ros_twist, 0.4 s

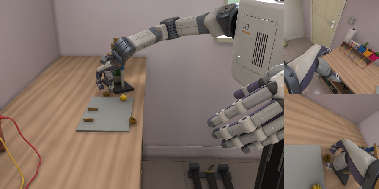R 535 -424 39, 0 0 -100, 62 -79 0, 41, tips 15 19 124, 23 75 125, 7 74 125, -10 40 66, -21 39 59. L 431 368 325, 53 -58 -62, -73 -68 1, 96, tips 15 12 123, 21 -106 124, 4 -106 125, -13 -107 122, -28 -104 102. Base. Camera 650 683 513, -22 -88 -42, -97 25 0

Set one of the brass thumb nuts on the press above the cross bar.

right_twist: {linear: {x: 0.000, y: 0.000, z: -0.039}, angular: {x: 0.00, y: 0.00, z: 0.00}}
right_gripper: {position: 0.041}
right_thumb: {thumb_x: 0.000, thumb_y: 0.000, thumb_z: 0.000}
right_index: {index_x: 0.000, index_y: 0.000, index_z: 0.000}
right_middle: {middle_x: 0.000, middle_y: 0.000, middle_z: 0.000}
right_ring: {ring_x: 0.000, ring_y: 0.000, ring_z: 0.000}
right_little: {little_x: 0.000, little_y: 0.000, little_z: 0.000}
left_twist: {linear: {x: 0.000, y: 0.000, z: 0.000}, angular: {x: 0.00, y: 0.00, z: 0.00}}
left_gripper: {position: 0.096}
left_thumb: {thumb_x: 0.000, thumb_y: 0.000, thumb_z: 0.000}
left_index: {index_x: 0.000, index_y: 0.000, index_z: 0.000}
left_middle: {middle_x: 0.000, middle_y: 0.000, middle_z: 0.000}
left_ring: {ring_x: 0.000, ring_y: 0.000, ring_z: 0.000}
left_little: {little_x: 0.000, little_y: 0.000, little_z: 0.000}
cmd_vel: {linear: {x: 0.000, y: 0.000}, angular: {z: 0.000}}
